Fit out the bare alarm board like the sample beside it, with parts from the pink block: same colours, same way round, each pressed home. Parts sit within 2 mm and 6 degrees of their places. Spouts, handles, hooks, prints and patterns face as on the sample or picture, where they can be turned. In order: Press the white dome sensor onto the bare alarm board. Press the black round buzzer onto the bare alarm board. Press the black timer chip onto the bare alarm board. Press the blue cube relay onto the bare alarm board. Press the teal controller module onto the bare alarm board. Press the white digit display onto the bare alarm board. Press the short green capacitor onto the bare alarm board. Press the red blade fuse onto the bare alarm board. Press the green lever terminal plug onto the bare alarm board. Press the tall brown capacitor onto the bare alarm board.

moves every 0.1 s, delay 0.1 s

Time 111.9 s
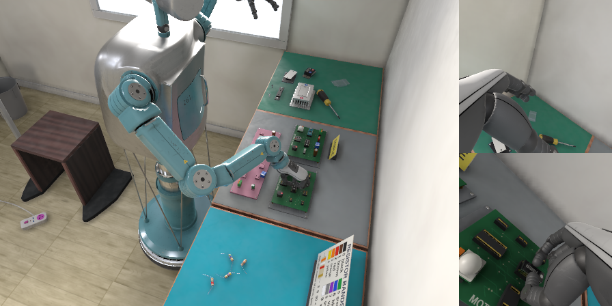C546 R560753451504600499594496465004t517533606i519559608m506545563e477700415 L537656603557557441425505434096t515512623i521394624m504394625e458695624

Rt503519489i504480486
R498506500
R498508500t503521488i504478485
R497510500
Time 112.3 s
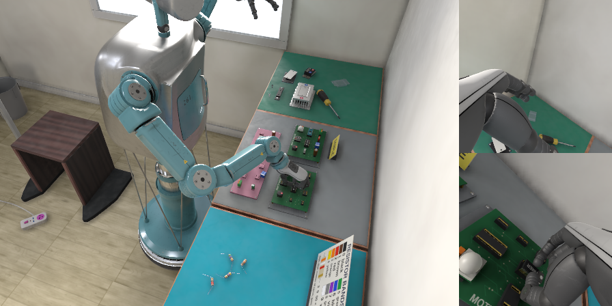C546 R560754451504600499594496465004t517533607i518559608m506545563e477701415 L537656603557557441426505434096t515512623i521394624m504394625e458695624

R497511501m500500499
R496512501
R496514502
R495516502
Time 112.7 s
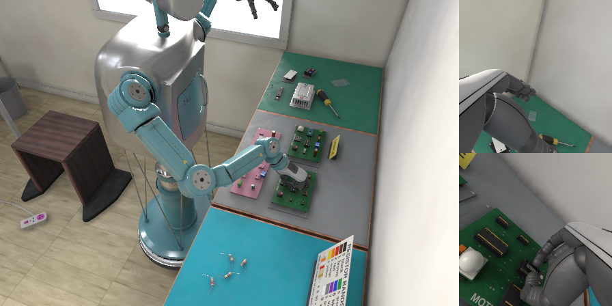C546 R560754451505600499594495465004t517533606i518560608m506545563e476701415 L537656603557557441425505434096t515512623i521394624m504394625e458695624

R495517502
R494519502
R493521502
R494520502
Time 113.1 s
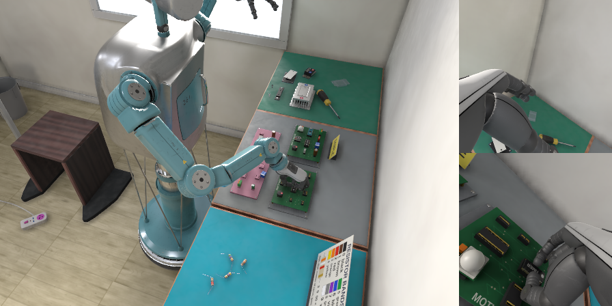C546 R560755451506600499593494465004t517533605i518561608m506545562e476702415 L536656603557557441425506434096t515512623i521394624m504394625e458695624

R495518501
R501501500500500500500
hold
R501502500
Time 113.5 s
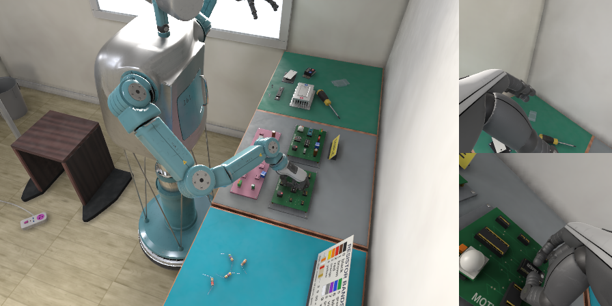C546 R560755451506600499593494465004t517533606i518559609m506545562e476702415 L537656603557557441426505434096t515512623i521394624m504394625e458696624

hold
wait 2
Lm500501500
Li498500500m500515500
Li496500500m500547485
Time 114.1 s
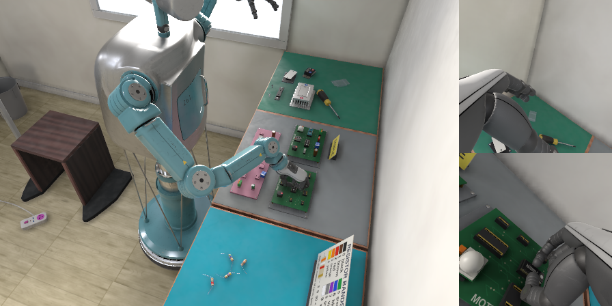C546 R560754451506600499593494465004t517533606i518559609m506545562e476702415 L537656603557557441426505434096t515512623i521394624m504394625e458695624

Li495500500m501554465
Lm502540454
Li498500500m502517465
hold
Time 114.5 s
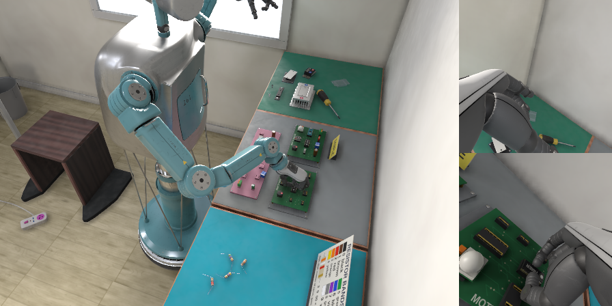C546 R560754451506600499593494465004t517533606i518559609m506545562e476702415 L537656603557557441425505434074t515512623i516395624m505451592e458695624

hold
hold
R500500500
hold
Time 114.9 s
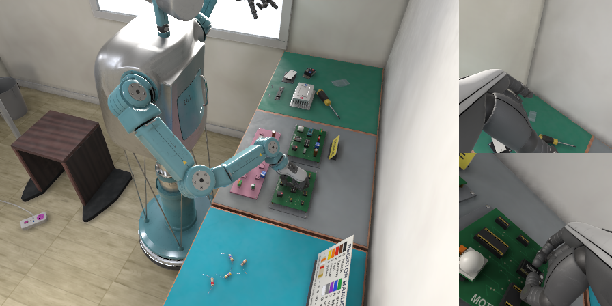C546 R560754451506600499593494465004t517533606i518559609m506545562e476702415 L537656603557557441426505434072t515512623i516395624m506456575e458695624

hold
Rt504522486
R500501500t502514493i503486492
R500502500t500502499i500497499
R500503500t500499500i500501500
Rt500498500i500502500
Rt500497501i500503500
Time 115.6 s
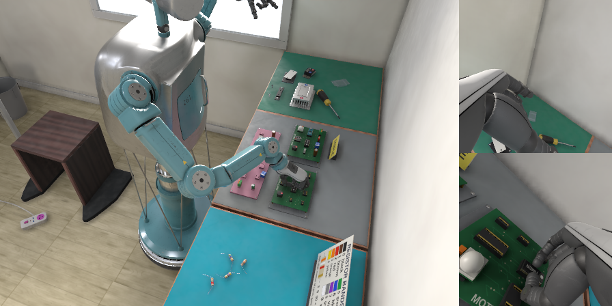C546 R560755451506600499593494465005t516532607i518559609m506545562e476702415 L537656603557557441425505434072t515512623i516394624m506456575e458695624

Rt500497500i500504500
Rt500495500i500506500
Rt500494500i500503500
Rm500500501
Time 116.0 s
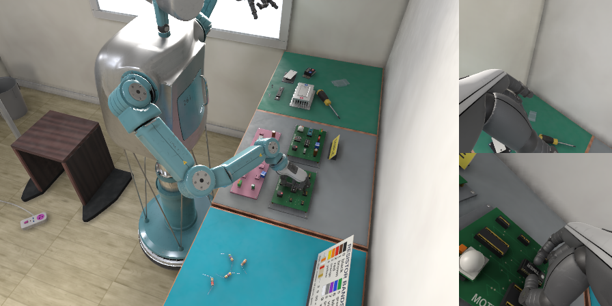C546 R560755451506600499593494465012t516528606i518565609m506545562e476702415 L537656602557557441426505434072t515512623i516394624m506456575e458695624

Rt500499501i499501500m500499502
hold
R500500500i500501500
R500499500
R500498500
R501497500t501501500m500500501
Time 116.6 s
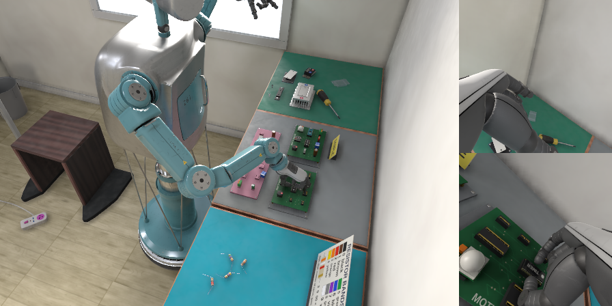C546 R560755451506600499594494465013t516527607i518566609m506544564e476702415 L537656602557557441425505434072t515512623i516394624m506456575e458695624

R501495499t501502500m500500505
R500488500i500499499m500500506
R500476500m500500506
R498464497m500500505
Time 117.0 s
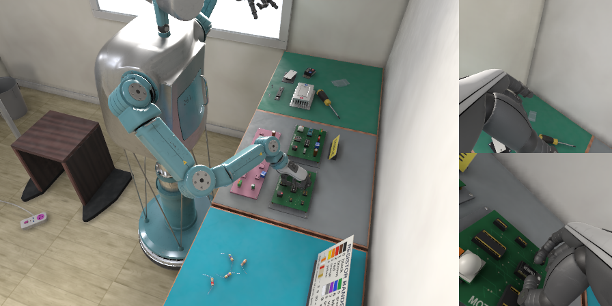C546 R560751451506600499593494465011t517529607i518565608m506544570e477700414 L537656602557557441425505434072t515512623i516394624m506456575e458695624

R495454491499499498500
R489450482498499496500m500500502e493482473
R481449468497498494500
R474452458497497492500m500500501
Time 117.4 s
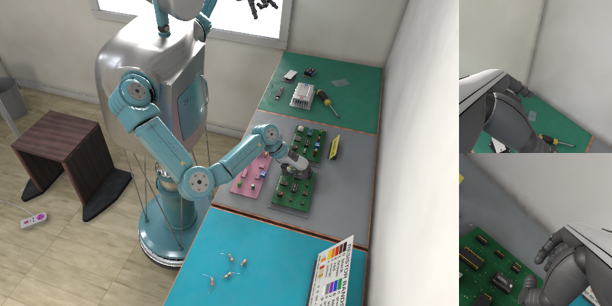C546 R558734448509600498594491466010t517529607i518565608m506544573e476696408 L537656603557557441425505434072t515512623i516394624m506456575e458695624

R470459452497496490500
R468471449496496489500
R468484448496496489500e439479461
R468494449496497489500e435475467
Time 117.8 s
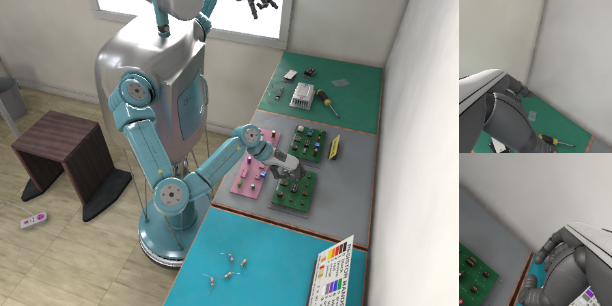C546 R547717428523597494593476471010t517529607i518565608m506543574e459688389 L537656602557557441425505434072t515512623i516394624m506456575e458695624

R468499449497497489500
R468501448497496489500
R468501448497496489500
R469501450497496489500
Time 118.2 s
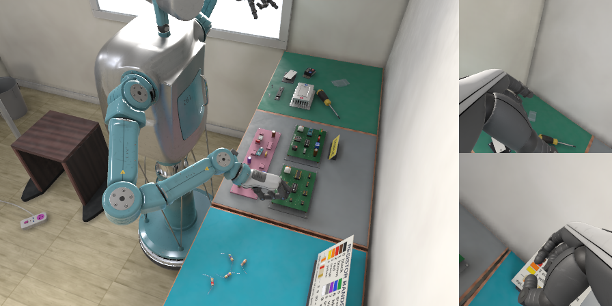C546 R533715404541591491588458479010t517529607i518565608m506543574e425673377 L537656602557557441425505434072t515512623i516394624m506456575e458695624

R471501453497497490500
R473501456497497491500
R476501460498497491500
R478501464499497492500
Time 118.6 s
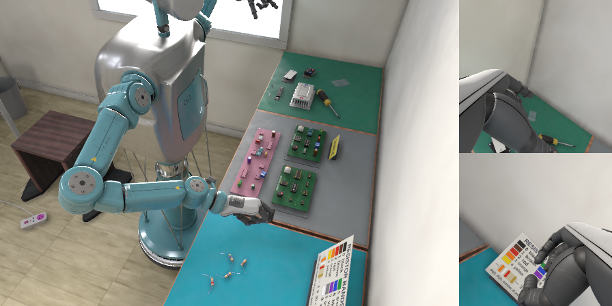C546 R522715384554583489582445485010t517529607i518565608m506543574e411657376 L537656603557557441425505434072t515512623i516394624m506456575e458695624

R483501474499497494500
R490500486
R497500494500500498500
R500500498
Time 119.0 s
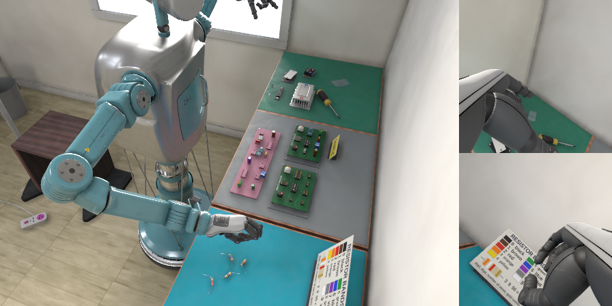C546 R516716375560579490579439488010t517529607i518565608m506543574e409652376 L537656602557557441425505434072t515512623i516394624m506456575e458695624

hold
hold
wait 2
L500501500
L501502500
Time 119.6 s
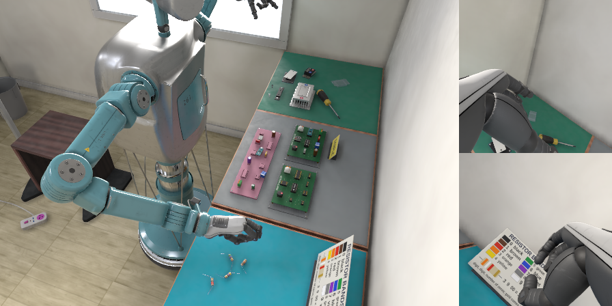C546 R516716375561579490578439487010t517529607i518565608m506543574e409652376 L537656602557557441425505434072t515512623i516394624m506456575e458695624

L503504499499500501500
L505507499498501502500e504504498
L507510498497501502500e507507496
L509513497496501503500e507509495
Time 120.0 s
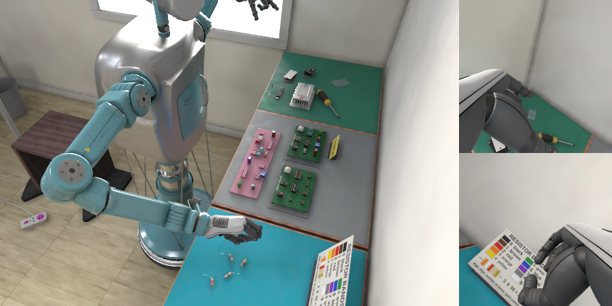C546 R516716375561579490578439487010t517529607i518565608m506543574e409652376 L538658602556557440425503434072t515512623i516394624m506456575e458696624

L511516495496502504500e508509494
L512518494495503504500e509510493
L514520492495503505500e510512492
L516523489495503505500e512512490
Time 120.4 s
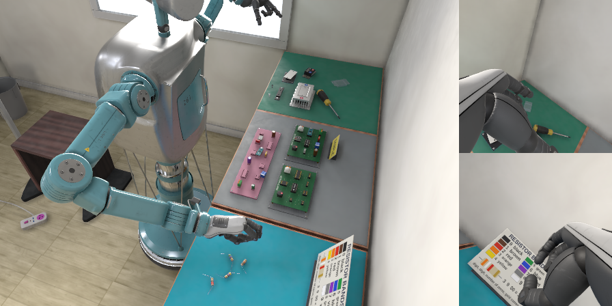C546 R516715375561579490578439487010t517529607i518565608m506543574e409652376 L542664600551555434423496436072t515512623i516394624m506456575e462700621

L517525485495504506500e513513489
L518527481494505506500e515514487
L519528476494506507500e517514486
L519529471495507507500e519514484
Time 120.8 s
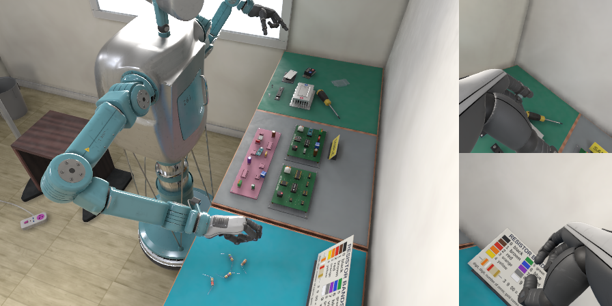C546 R516716375561579490578439487010t517529607i518565608m506543574e409652376 L549674594543554427420484442072t515512623i516394624m506456575e467706617

L519529466496508507500e520514483
L519529461496509507500e521514481
L518528455497510507500e523513480
L517526450498511507500e524512478
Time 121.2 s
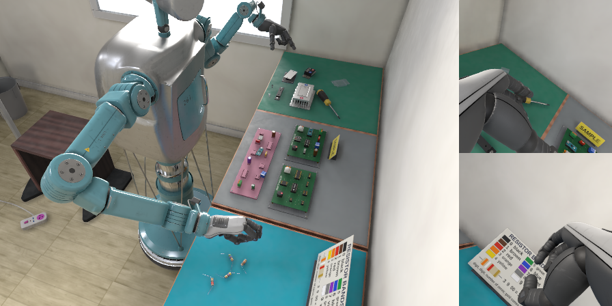C546 R516716375561579490578439487010t517529607i518565608m506543574e409652376 L558688577526552418416471455072t515512623i516394624m506456575e478713607

L514524444499512506500e525510476
L511522440500514505500e526509475
L508521436502515504500e526508474
L504518434503515504500e527505474
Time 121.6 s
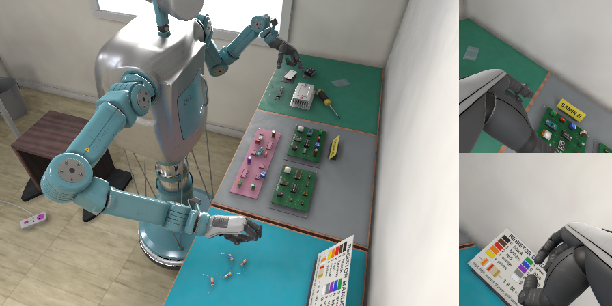C546 R516716375561579490578439487010t517529607i518565608m506543574e409652376 L563698554506552415412463471072t515512623i516394624m506456575e489717597

L499515432504516502500e527503473
L495513431506517501500e527501472
L491511431507517500500
L487509434508517498500
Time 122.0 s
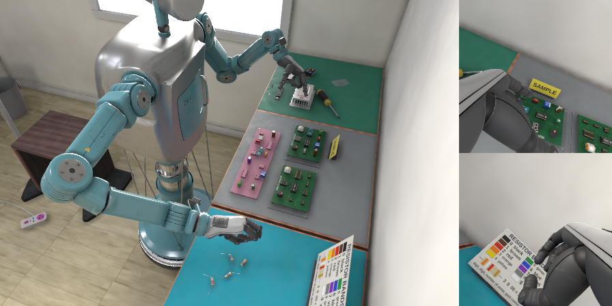C546 R516715375561579490578439487010t517529607i518565608m506543574e409652376 L562704525485558420408462490072t515512623i516394624m506456575e501717586

L482508437509517496500
L479508440510517495500e523493473
L478508444511516493500e523491475
L477508450512516492500e522490475
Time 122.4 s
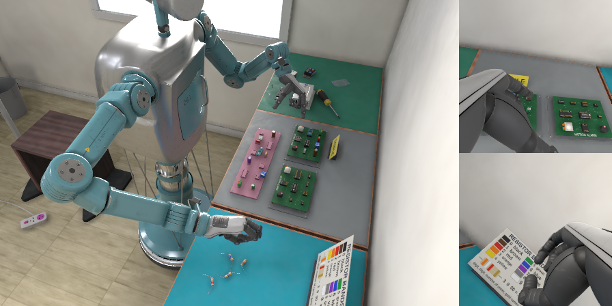C546 R516716375561579490578439487010t517529607i518565608m506543574e409652376 L555708503471568433406466505072t515512623i516394624m506456575e508715577

L475508455512515491500e520489476
L475509460512514490500e518488477
L476510466512514489500e516487479
L478510471512513488500e515487480
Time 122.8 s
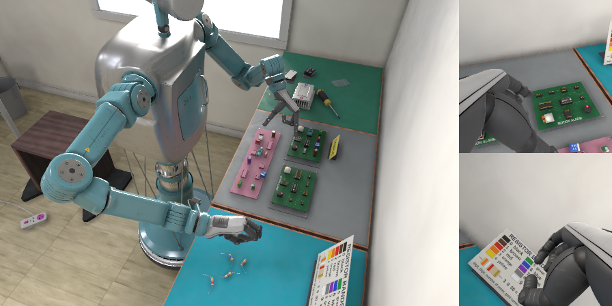C546 R516716375561579490578439487010t517529607i518565608m506543574e409652376 L545712484469582453405476521072t515512623i516394624m506456575e517711567

L480511475511512488500e514487482
L482511479511511488500e513487483
L485510484510510488500e511487485
L488510488510509488500e510488486
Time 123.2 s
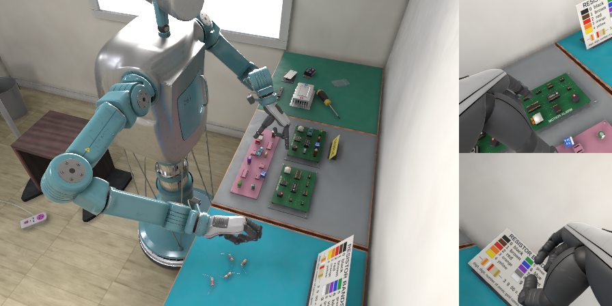C546 R516716375561579490578439487010t517529607i518565608m506543574e409652376 L537717474477594473407487534072t515512623i516394624m506456575e523705559

L490510490509508489500e509488488
L492509492508507489500e507489489
L494508494507506490500e506490491
L495507496506505492500e505492492
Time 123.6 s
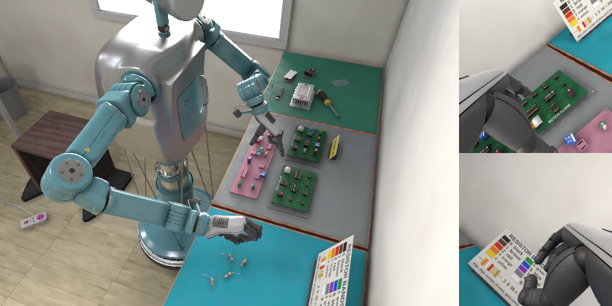C546 R516715375561579490578439487010t517529607i518565608m506543574e409652376 L533722469493599490411498545072t515512623i516394624m506456575e528699553

L497505497505504493500e505493494
L498505498504504494500e504494495
L498503499503503495500e503495497
L499502499
